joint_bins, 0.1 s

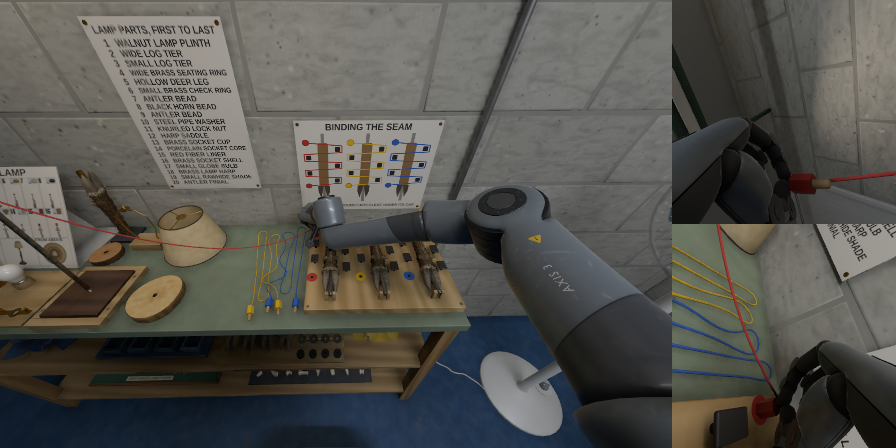R joints 89 28 -106 77 39 -34 53, 710 67 788, 39 -20 -90, 65 75 12, 0, tips 15 38 107, 24 50 106, 6 44 69, -13 41 62. L joints 62 109 13 68 60 -56 -41, 294 726 1566, 48 87 -12, -64 25 -73, 0, tips 18 -38 107, 24 -52 109, 6 -44 69, -13 -41 61. Torso joints 521. Base. Head 0 40. Camera 133 0 1286, 77 0 -64, 0 -100 0

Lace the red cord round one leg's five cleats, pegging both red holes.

128 127 128 126 129 128 127 0 128 128 128 128 128 128 128 128 128 128 128 128 128 128 128 128 128 128 128 1 128 128 128 128 128 128 128 128 128 128 128 128 128 128 128 128 128 128
